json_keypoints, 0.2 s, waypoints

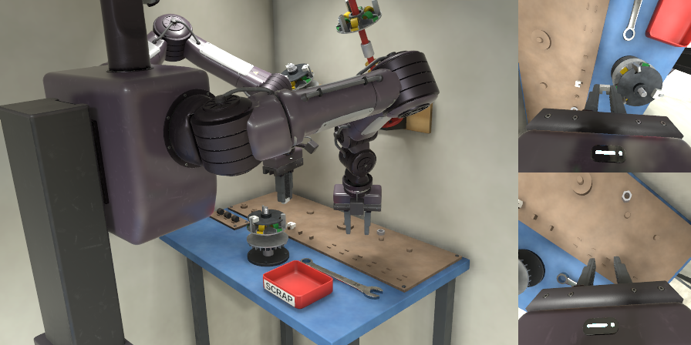R 562 -125 933, 22 14 -97, 54 -84 0, 33. L 502 62 996, 1 0 -100, -100 -6 -1, 18. Base. Camera -411 -786 1472, 66 68 -31, 70 -71 -5
{"right": {"points": [535.6, -141.4, 1049.2, 547.6, -102.0, 933.3, 576.5, -147.0, 933.4]}, "left": {"points": [501.1, 62.0, 1116.4, 483.1, 60.8, 996.3, 521.2, 63.2, 996.6]}, "base": [0.0, 0.0, 0.000]}

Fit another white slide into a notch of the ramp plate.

{"right": {"points": [535.2, -141.6, 1049.2, 547.2, -102.2, 933.4, 576.0, -147.1, 933.4]}, "left": {"points": [474.3, 77.1, 1132.9, 464.7, 80.6, 1012.9, 483.5, 73.2, 1012.9]}, "base": [-0.1, 0.1, 0.000]}
